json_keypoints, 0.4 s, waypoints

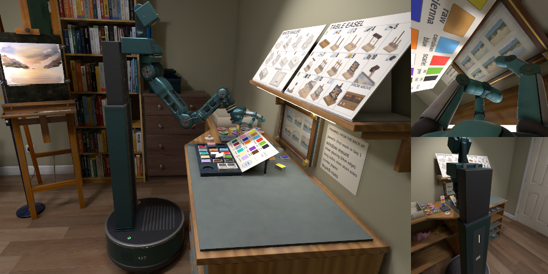R 643 -271 998, 91 -26 -34, 39 17 91, 59, tips 0 30 107, 36 21 153, -36 21 153. Base. Camera 195 -1528 1361, 12 94 -32, 99 -12 3
{"arm": {"points": [534.5, -240.8, 1038.4, 627.9, -278.2, 961.9, 658.5, -264.8, 1033.8], "thumb": [0.0, 29.9, 106.6], "index": [36.3, 21.0, 152.6], "middle": [-36.4, 21.0, 153.0]}, "base": [0.0, 0.0, 0.000]}

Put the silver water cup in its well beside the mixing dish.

{"arm": {"points": [568.9, -259.9, 1053.4, 658.7, -305.3, 977.1, 692.4, -254.5, 1027.4], "thumb": [0.0, 29.8, 106.6], "index": [36.5, 21.0, 152.6], "middle": [-36.0, 20.7, 152.9]}, "base": [0.1, 0.0, 0.000]}
